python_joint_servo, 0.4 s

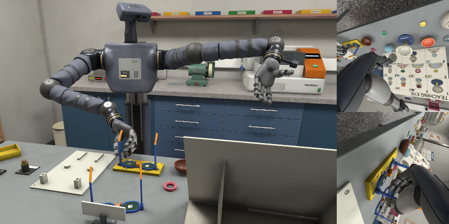R joints 70 20 -95 92 9 -40 -2, 636 48 55, 87 -10 -48, 6 99 -9, 16, tips 13 30 124, 19 60 125, 4 61 125, -12 61 122, -28 63 109. L joints 100 15 85 63 133 102 -55, 638 586 308, 99 -2 -15, 14 47 87, 96, tips 15 12 123, 21 -106 124, 4 -106 125, -13 -107 122, -28 -104 102. Torso joints 707. Base. Camera 1429 229 462, -96 -1 -29, -1 100 0
right.servo_j([1.219, 0.357, -1.654, 1.604, 0.156, -0.693, -0.029])
right.gripper.move(0.016)
right.move_thumb(0.013, 0.030, 0.124)
right.move_index(0.019, 0.060, 0.125)
right.move_middle(0.004, 0.061, 0.125)
right.move_ring(-0.012, 0.061, 0.122)
right.move_little(-0.028, 0.063, 0.109)
left.servo_j([1.738, 0.255, 1.492, 1.097, 2.316, 1.788, -0.959])
left.gripper.move(0.096)
left.move_thumb(0.015, 0.012, 0.123)
left.move_index(0.021, -0.106, 0.124)
left.move_middle(0.004, -0.106, 0.125)
left.move_ring(-0.013, -0.107, 0.122)
left.move_little(-0.028, -0.104, 0.102)
torso.move(0.707)
base.move(0.000, 0.000, 0.000)

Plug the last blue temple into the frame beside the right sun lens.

right.servo_j([1.211, 0.363, -1.650, 1.635, 0.146, -0.718, -0.025])
right.gripper.move(0.017)
right.move_thumb(0.014, 0.030, 0.124)
right.move_index(0.021, 0.062, 0.125)
right.move_middle(0.004, 0.062, 0.125)
right.move_ring(-0.012, 0.063, 0.122)
right.move_little(-0.028, 0.065, 0.109)
